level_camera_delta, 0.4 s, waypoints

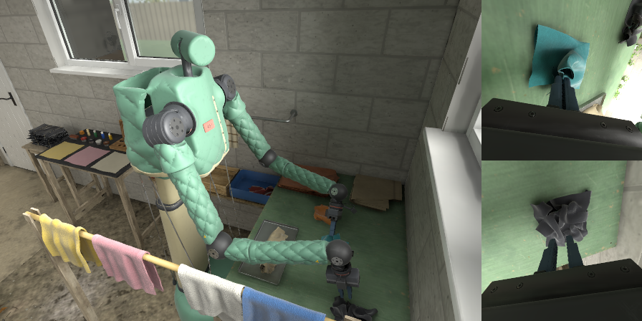R 338 1036 673, 21 97 -13, 90 -24 -37, 18. L 392 1111 1051, -22 80 -56, -46 -59 -66, 3. Base. Camera 1974, -3 53 85, 100 6 0

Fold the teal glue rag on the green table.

R500500499500500500500 L507513505499500501501 B500500500
